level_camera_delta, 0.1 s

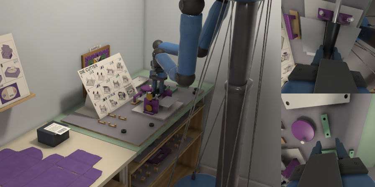R 124 911 2404, 0 100 0, 43 0 90, 46. L 113 868 2074, 0 100 0, 86 0 -51, 31. Base. Camera 1001, 0 39 92, 100 -1 0

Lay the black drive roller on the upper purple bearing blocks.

R500500500 L501500499500500500469 B500500500
